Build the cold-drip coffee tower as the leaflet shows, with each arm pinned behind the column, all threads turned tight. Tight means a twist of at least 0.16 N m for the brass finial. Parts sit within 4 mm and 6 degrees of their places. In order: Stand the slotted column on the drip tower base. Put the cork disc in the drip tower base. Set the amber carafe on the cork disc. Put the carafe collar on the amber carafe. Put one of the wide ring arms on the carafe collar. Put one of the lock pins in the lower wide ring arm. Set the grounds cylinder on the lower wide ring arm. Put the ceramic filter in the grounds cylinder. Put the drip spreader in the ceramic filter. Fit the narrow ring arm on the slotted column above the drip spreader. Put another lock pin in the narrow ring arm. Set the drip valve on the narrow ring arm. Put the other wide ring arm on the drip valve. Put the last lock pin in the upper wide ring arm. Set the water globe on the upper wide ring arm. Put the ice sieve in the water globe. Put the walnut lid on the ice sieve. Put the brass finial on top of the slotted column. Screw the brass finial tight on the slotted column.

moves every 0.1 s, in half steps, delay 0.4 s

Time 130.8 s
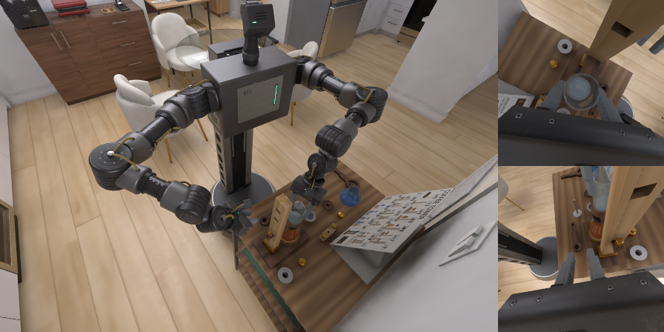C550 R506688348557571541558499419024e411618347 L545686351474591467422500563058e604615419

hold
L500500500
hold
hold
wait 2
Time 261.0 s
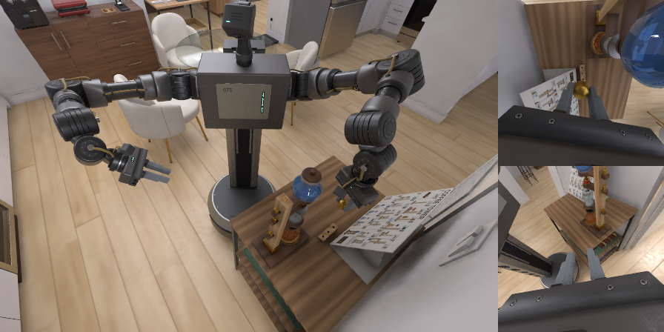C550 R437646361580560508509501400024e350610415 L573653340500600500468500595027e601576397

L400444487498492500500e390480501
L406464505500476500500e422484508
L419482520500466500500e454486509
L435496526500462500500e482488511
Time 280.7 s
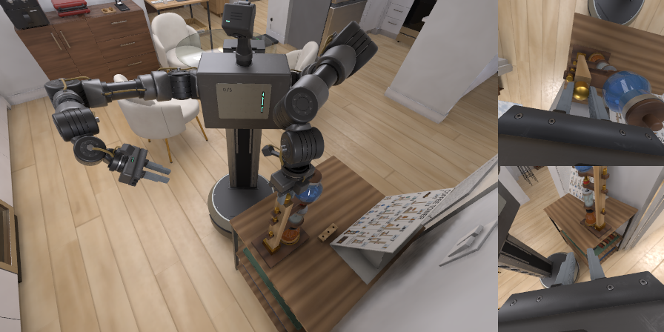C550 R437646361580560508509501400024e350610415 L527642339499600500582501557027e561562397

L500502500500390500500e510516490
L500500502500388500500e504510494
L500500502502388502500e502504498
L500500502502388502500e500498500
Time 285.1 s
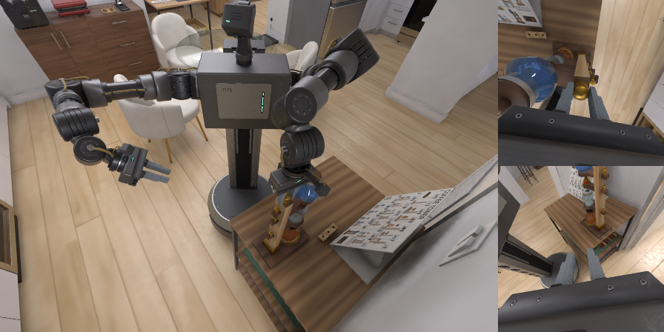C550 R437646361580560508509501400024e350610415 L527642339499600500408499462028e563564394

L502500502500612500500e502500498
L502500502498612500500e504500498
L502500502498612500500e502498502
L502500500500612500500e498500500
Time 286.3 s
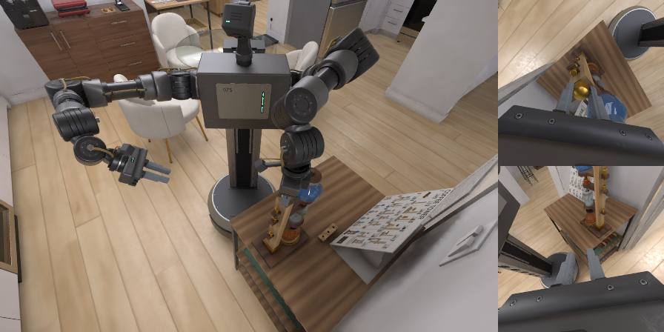C550 R437646361580560508509501400024e350610415 L527642339498600500537501593028e563564395

hold
hold
L500498502500466500510
L500498502500430500500
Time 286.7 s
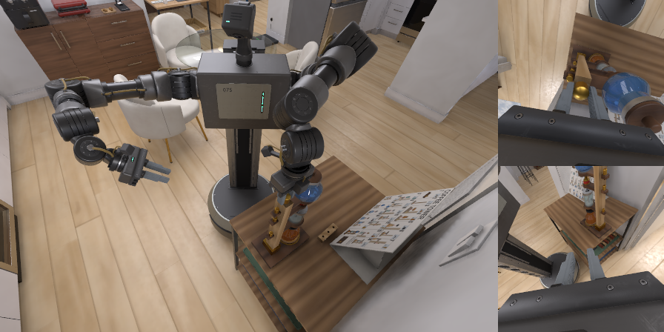C550 R437646361580560508509501400024e350610415 L527642339498600500582501557028e561562397

L500498500502402500500
L502500500502392500500
L502500500502386500500
L502500502500384500500
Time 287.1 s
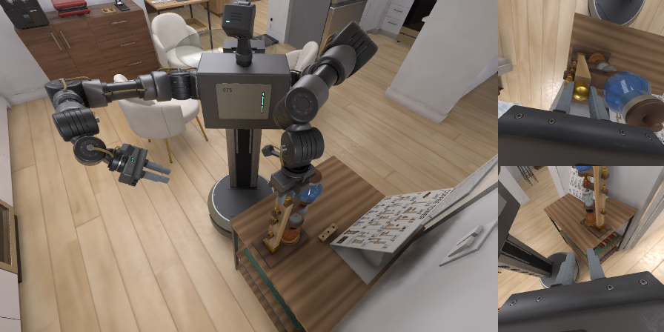C550 R437646361580560508509501400024e350610415 L527642339499600500582501557028e561562397

L500500502502384500500
L500500500502384500500e502506496
L500500500502384500500e500500500
L500498502500386500500e500496504
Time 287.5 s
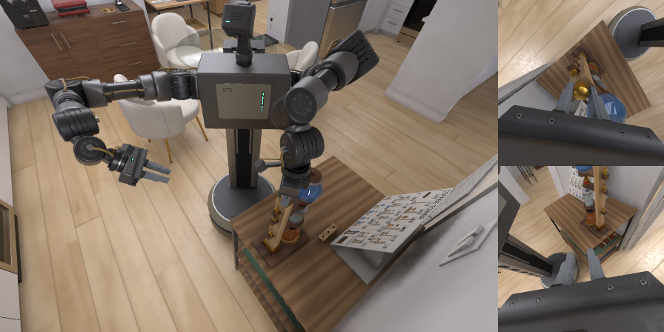C550 R437646361580560508509501400024e350610415 L527642339499600500518500598036e563565394

L498500502500386500500e500498502
L500500500502384500500e498502500
L500500500502384502500e502502498
L500502500502384502500e502500502
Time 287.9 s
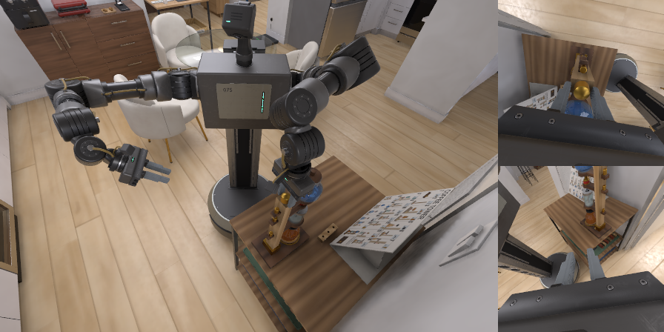C550 R437646361580560508509501400024e350610415 L527642339499600500440499580038e564567392

L500500500500384500500e500496504
L500498502500384500500
L500498502502384500500e500502498
L502500500502384500500e498498502
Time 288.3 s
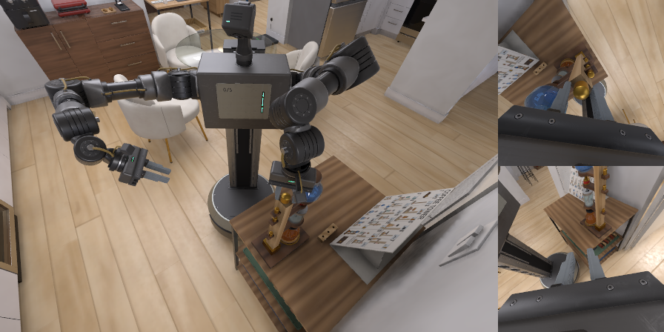C550 R437646361580560508509501400024e350610415 L527642339499600500403499522038e564568392

L502500498502384500500e496496504
L500500500502384500500e500500500
L500500500502384500500e500500502
L500500500500384500500e502500500
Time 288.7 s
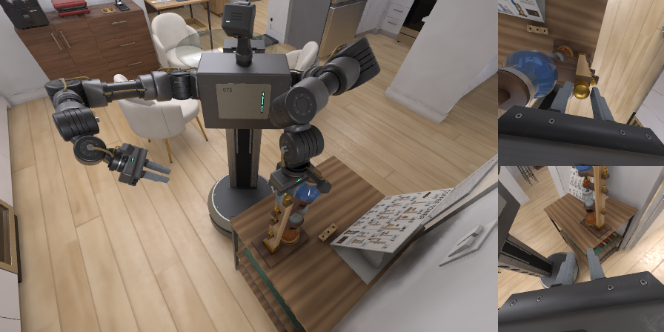C550 R437646361580560508509501400024e350610415 L527642339499600499417498445038e565568392

L500500502500384500500e502502500
L500500502502384502500e502498502
L500500500502382502500e500498502
L500500500502384500500e498502498
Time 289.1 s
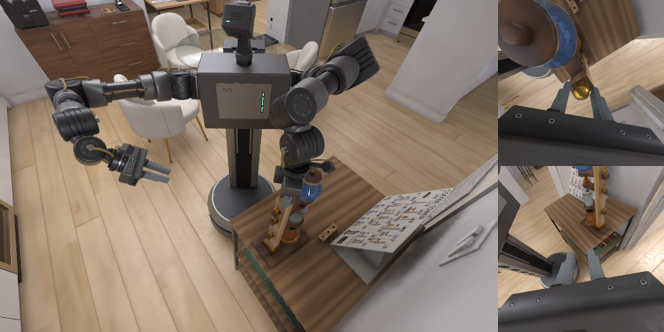C550 R437646361580560508509501400024e350610415 L527642339499600500492500400038e564567392

L500500500502396500500e500502500
L500500500500418500486
L502498500500478500500
L502500502500544500500e496488510
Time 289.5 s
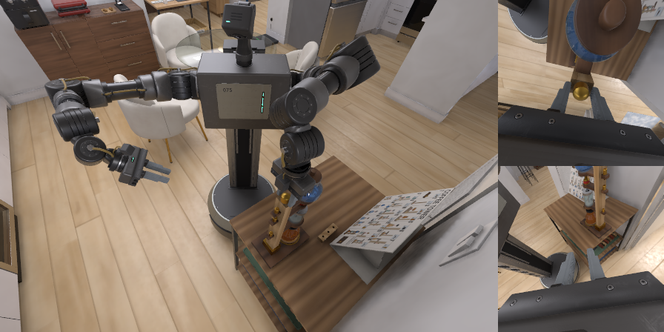C550 R437646361580560508509501400024e350610415 L527642339499600500567501426038e564567392

L500500500498590500500
L500500502498610500500
L500500502498616500500e496490506
L502500500500616498495e498498502
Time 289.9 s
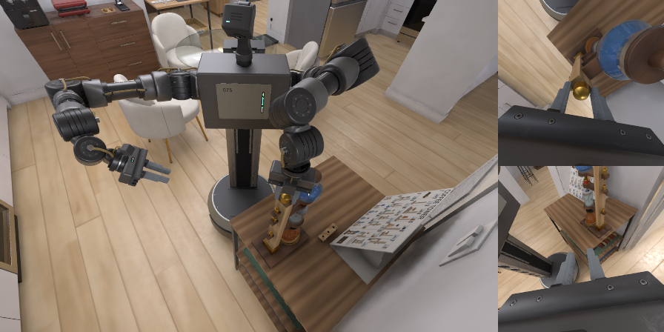C550 R437646361580560508509501400024e350610415 L527642339499600500596501472038e564568392

L502500500498616498500e500502498
L502500500498616500500
L502500500500616500500e498498502
L502500500500616500500e498500500
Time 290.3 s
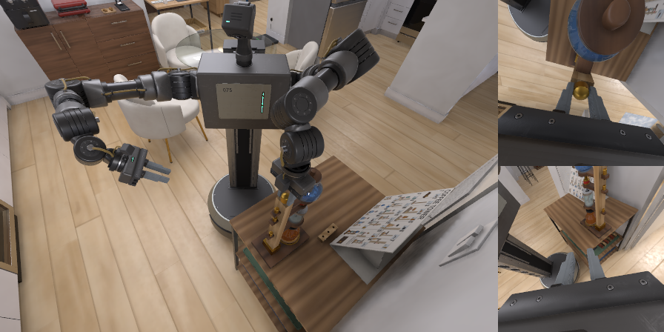C550 R437646361580560508509501400024e350610415 L527642339499600499553500415028e563564394

L500500500498618500500e500502498
L500500502498618498500e500500500
L500500502498616498500e500500500
L502500500498616500500e500498500
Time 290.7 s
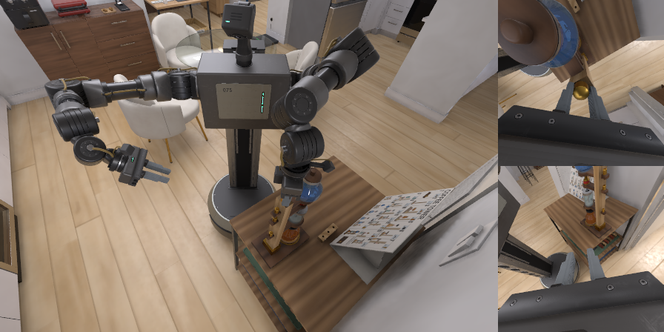C550 R437646361580560508509501400024e350610415 L527642339499600499475499403028e563564395

L502500500500616500500e500500500
L502500500500614500500e500500500
L500500500498616500500e500500500
L502500500498616500500e502502500
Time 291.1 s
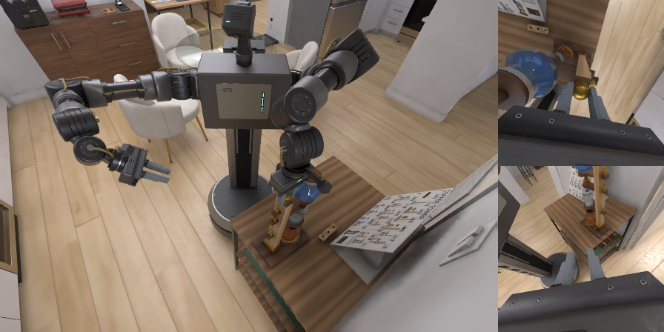C550 R437646361580560508509501400024e350610415 L527642339499600499413499452028e563564395

L502500502498618500500e502502498
L502500502498618500500e502498500
L500500502500616500500e500500500
L500500500500616500500e500502498
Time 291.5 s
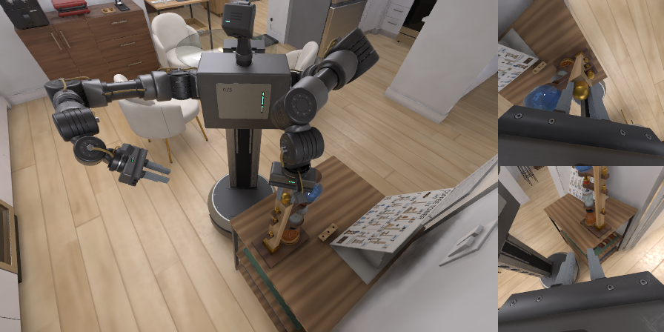C550 R437646361580560508509501400024e350610415 L527642339499600500404499530028e563564395

L500500500500616500500e500502498
L502500500498616500500e498498502
L502500502498616500500e498498502
L502500502498616498500
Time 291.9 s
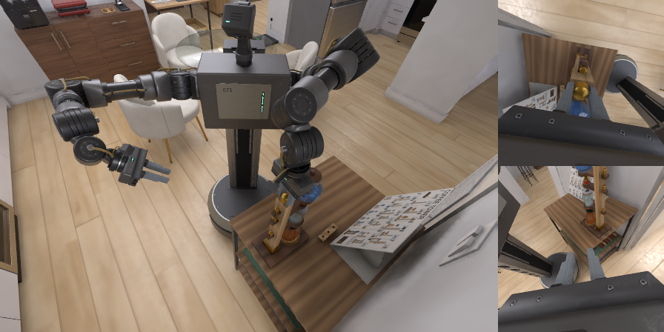C550 R437646361580560508509501400024e350610415 L527642339499600499456500590028e563564395

L500500500500606498500
L502500500500588500500
L502500502500554500500
L502500502500522500500
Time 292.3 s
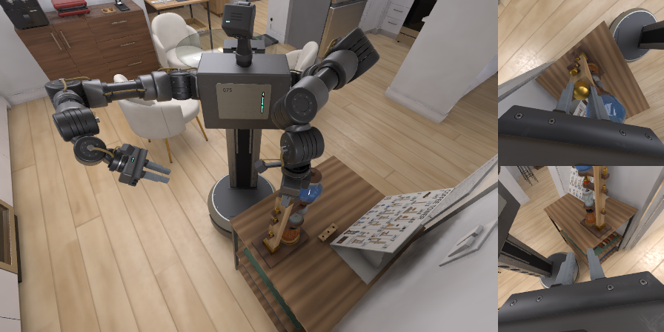C550 R437646361580560508509501400024e350611415 L527642339499600499525501597028e563564395

hold
hold
L500500500500468500510
L500500500500436500509
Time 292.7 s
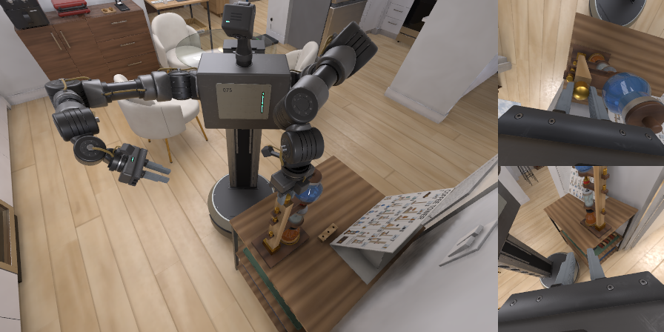C550 R436646361580560508509501400024e350611415 L527642339499600500582502557028e561562397

L502500500502412500500
L502500500502402500500
L500500500502396500500
L500500500500394500500
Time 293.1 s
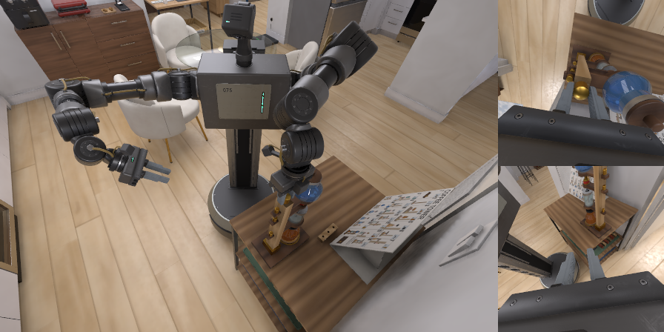C550 R437646361580560508509501400024e350611415 L527642339499600499579501561028e561562397

L500500500500394500500
L500500502502396500500e508512490
L500500502502394502500e502502498
L500500500502394500500
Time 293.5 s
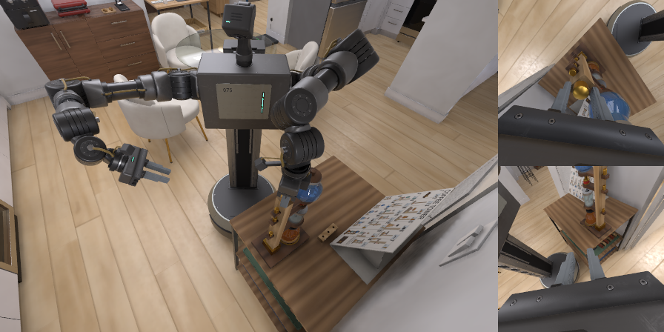C550 R437646361580560508509501400024e350611415 L527642339499600500525500597037e563565394

L500500500500396500500e500500500
L500500500500394500500e500496502
L502498500500394500500e502494504
L500500502502394502500e500500500
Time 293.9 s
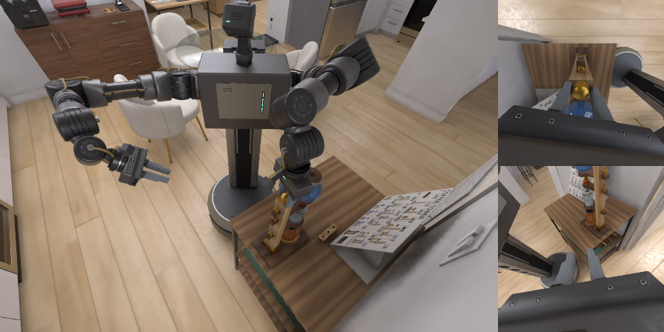C550 R437646361580560508509501400024e350610415 L527642339499600500453499588037e564567392

L500500500502394502500e500500500
L500500500502396500500
L500498500500406500500e500500500
L500500502500420500500
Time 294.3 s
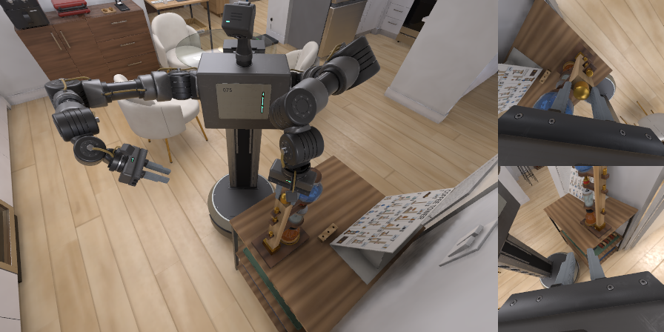C550 R437646361580560508509501400024e350610415 L527642339499600499406499534037e564567392

L502498502500450500500e500496502
hold
L500500500
hold
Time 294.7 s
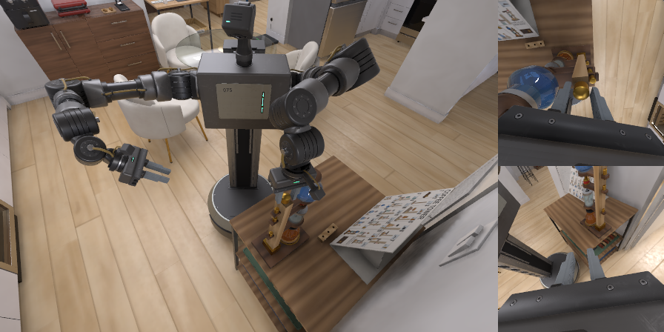C550 R437646361580560508509501400024e350611415 L527642339499600500407499464037e564568392

hold
hold
L500500500500530500479
L500500500500564500500
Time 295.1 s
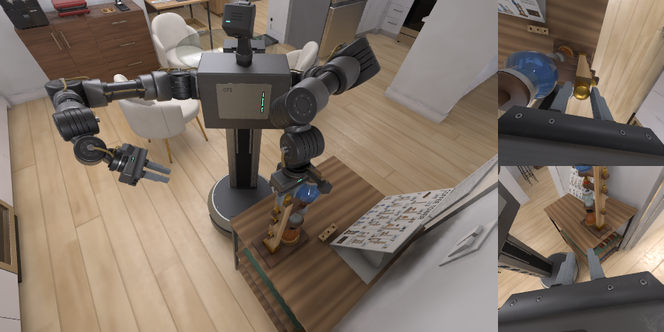C550 R437646361580560508509501400024e350610415 L527642339499600499417499444037e565567392

L500500500500588500500
L500500500498598500500
L502500502498604500500e496488510
L502498502498606500500e500494506
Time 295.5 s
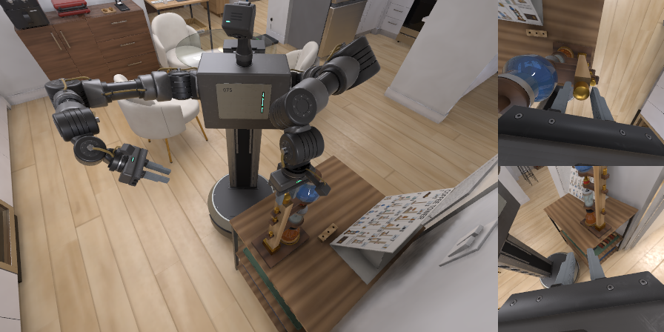C550 R437646361580560508509501400024e350610415 L527642339499600500410499456035e564567392

L502498500498604500500e502498500
L502498500500606500500e502500500
L502498500500606500500e500500500
L502498502500606500500e500500500
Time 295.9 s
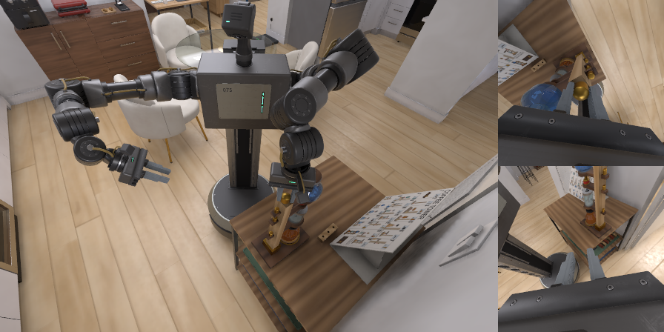C550 R437646361580560508509501400024e350610415 L527642339499600500403499523027e563565394

L500498502500606500500e502500500
L500498502500606500500e502500500
L502498502500606500500
L502498502500606500500e500500502
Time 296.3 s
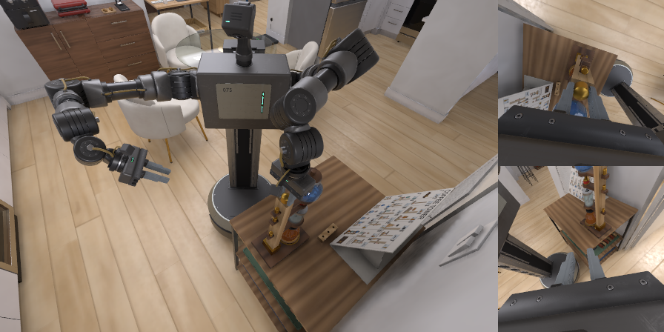C550 R437646361580560508509501400024e350610415 L527642339499600499436500577027e563564394

L502498502500606500500
L502498502500604500500
L502498502500596498500
L502498502500582498500
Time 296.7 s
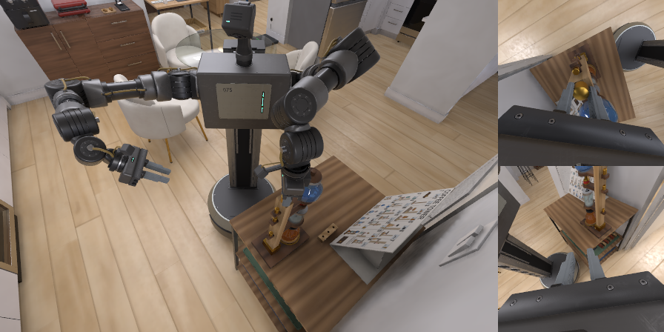C550 R437646361580560508509501400024e350610415 L527642339499600499514501599027e563564395

L500498502500550498500
hold
hold
L502498502
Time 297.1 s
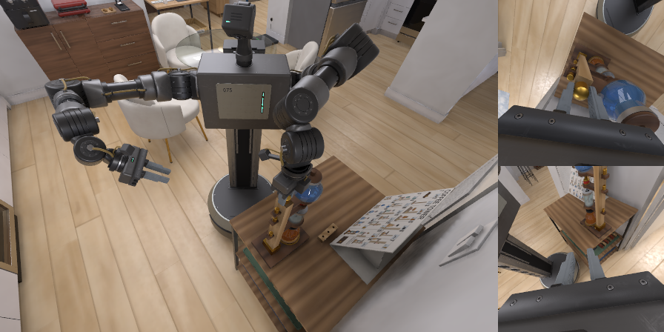C550 R437646361580560508509501400024e350611415 L527642339498600499569502572027e562562397

hold
L502498502502508500500
L502498502502520500500
L502498500500530498500
L502498500500532498500
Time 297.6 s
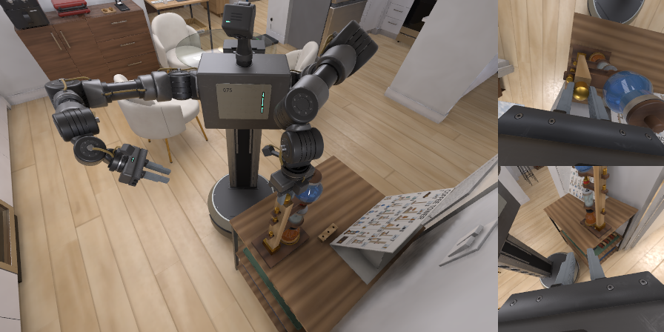C550 R437646361580560508509501400024e350611415 L527642339498600499583502555027e561561398

L500498500500530498500
L500498500500530500500
L502498502500524500500
L502498502
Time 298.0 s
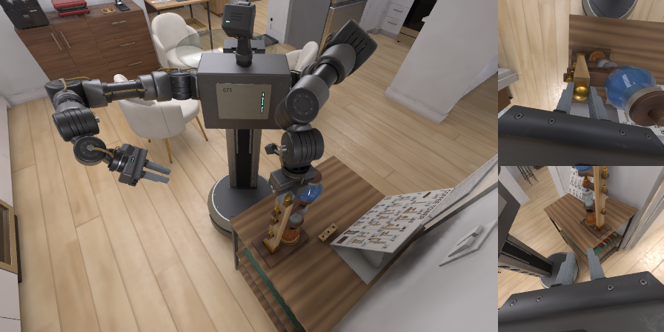C550 R437646361580560508509501400024e350611415 L527642339498600500590502543027e561561398

hold
hold
L502498500500468500510
L500498500500432500500
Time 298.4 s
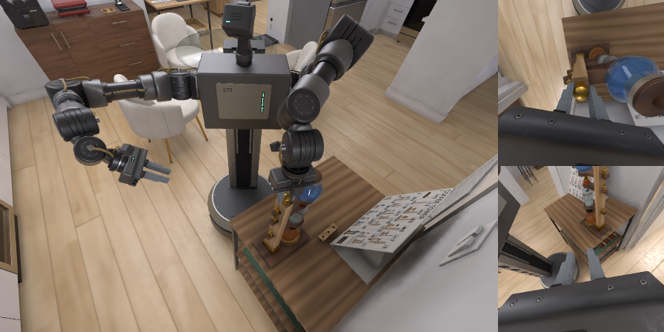C550 R437646361580560508509501400024e350611415 L527642339498600500596502526027e558559400

L500498500500404500500
L500500500502392500500e517522477
L500502502502386500500e521532469
L502502500502382500500
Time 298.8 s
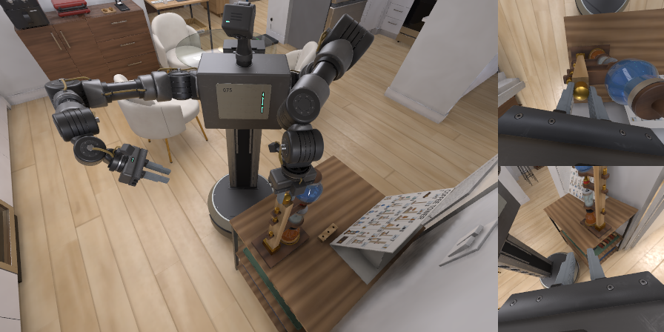C550 R437646361580560508509501400024e350611415 L527642339498600500594502533027e558559400

L502500500502384500500
L500498500502386500500
L500500502502384500500
L500500502502384500500e504508494
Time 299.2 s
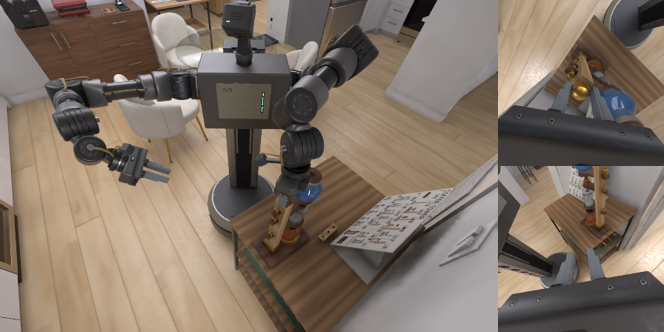C550 R437646361580560508509501400024e350610415 L527642339499600499540501592037e562563396

L500500500502384500500e502500500
L500498500500386500500e500498502
L500500502500394500500e502502500
L500500502500412500500e500496504
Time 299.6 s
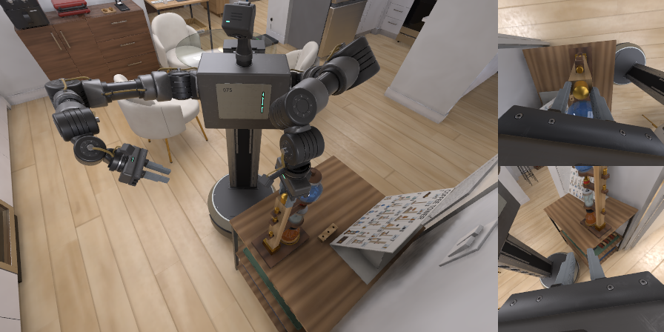C550 R437646361580560508509501400024e350610415 L527642339499600500461500592037e564568392

L500500500500446500500
L500500500500478500500
hold
hold
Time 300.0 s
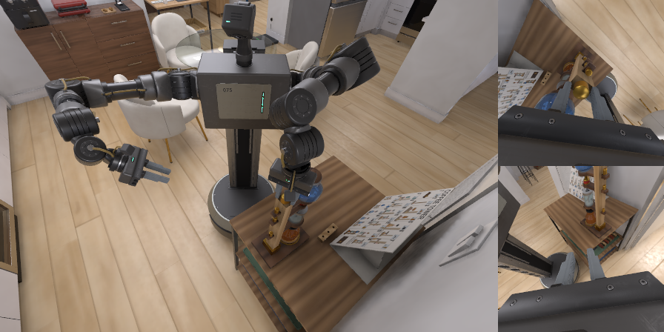C550 R437646361580560508509501400024e350611415 L527642339499600500408499540037e565568392

hold
hold
L500500500500532500479
L500500500500566500500
L500500500500590500500
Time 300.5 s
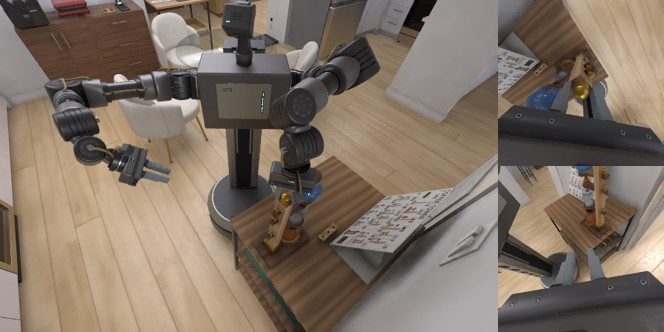C550 R437646361580560508509501400024e350610415 L527642339499600499403499524037e564567392

L500498500498600500500
L500498502498606500500e496488510
L502500500500476500500e502504496
hold
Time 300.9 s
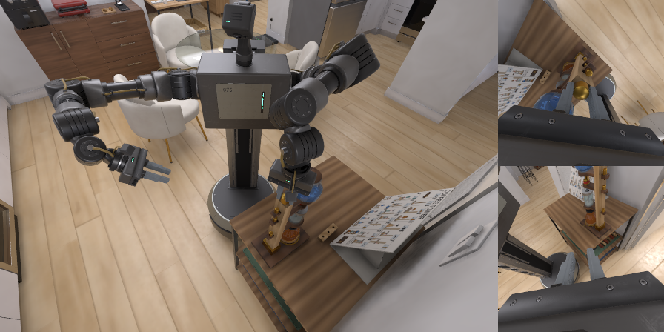C550 R437646361580560508509501400024e350610415 L527642339499600500414499551027e564566393

hold
L500500500
L500500500500498500500
L500500500500502500500
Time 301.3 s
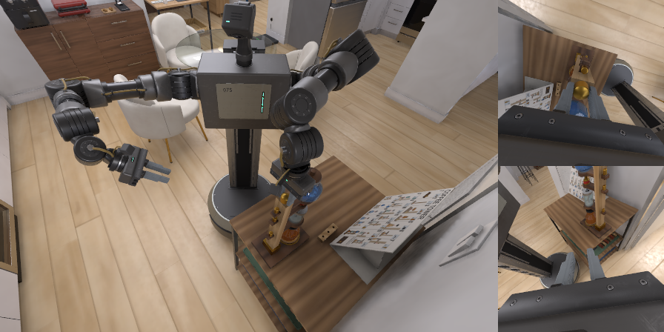C550 R437646361580560508509501400024e350610415 L527642339499600499427500569028e563565394

L500500500500514500500
L500500500500528500500
L500500500500534500500
L502500500500530500500
L502500500500522500500
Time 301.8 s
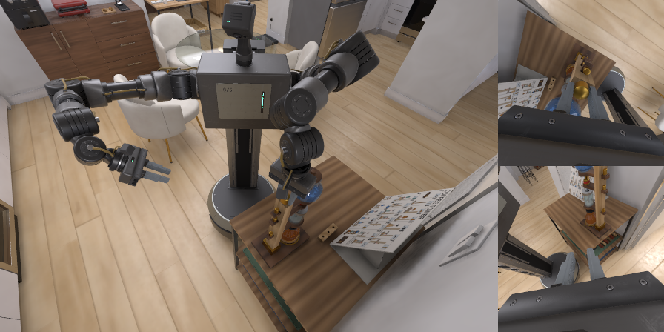C550 R437646361580560508509501400024e350610415 L527642339499600500423499564027e563565394

L502500500500516500500
L500500500500512500500
L500500500500512500500e504504496
L500500500500512500500
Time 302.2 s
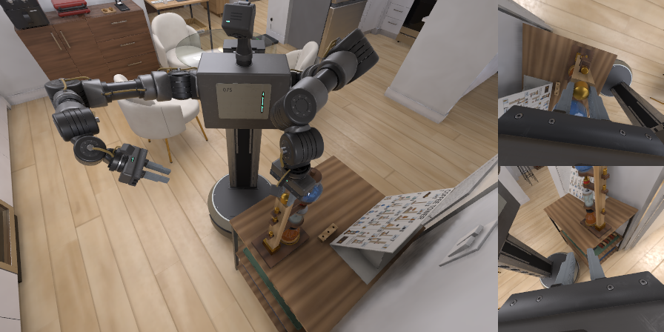C550 R437646361580560508509501400024e350610415 L527642339499600500437499578027e563564394

L500500500500510500500
hold
hold
hold
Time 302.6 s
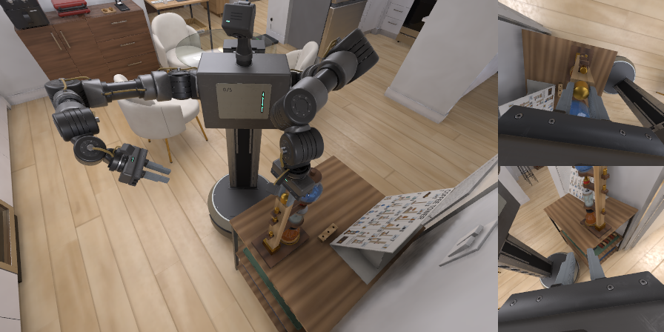C550 R437646361580560508509501400024e350610415 L527642339499600500444499583028e562564394

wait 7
L502502500
hold
hold
L500500500500502500512
hold
hold
hold
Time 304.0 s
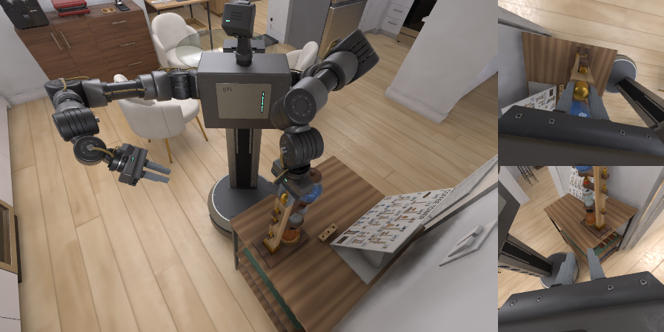C550 R437646361580560508509501400024e350610415 L527642339499600500446499584028e563565394

hold
hold
hold
R500500500500500500536 L502478500
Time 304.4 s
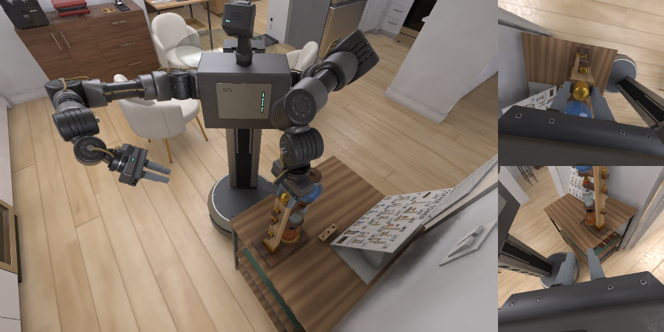C550 R437646361580560508509501400024e350610415 L527642339499600500447499585040e563565394

L500454502500498500521
L490432512498492502500
L479426527498484502500
L463432549498484502500
L452448569
L446472584500506500500
